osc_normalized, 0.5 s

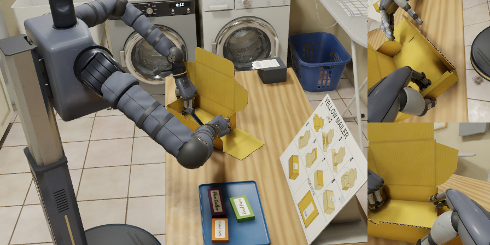R 494 -105 63, 12 71 -69, 97 6 23, 96, tips 15 -11 124, 21 103 125, 3 105 125, -12 104 121, -28 103 103. L 495 122 45, -4 29 -96, -12 95 30, 11, tips 16 -38 124, 23 -65 124, 6 -63 123, -10 -46 60, -22 -41 51. Base. Camera -311 -1394 1084, 40 74 -55, 86 -51 -7

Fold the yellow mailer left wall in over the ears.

[0.000, 0.000, 0.000, 0.000, 0.000, 0.000, -1.00, 0.000, 0.000, 0.000, 0.000, 0.000, 0.000, 0.008, 0.000, -0.001, -0.006, 0.024, 0.001, 0.000, 0.000, 0.000, 0.003, -0.002, -0.053, -0.456, -0.063, 0.002, 0.88, -0.004, 0.040, 0.011, 0.006, -0.020, 0.005, 0.000, -0.019, 0.007, 0.000, 0.000, 0.000, 0.000, 0.000, 0.000, 0.000, 0.000, 0.000]
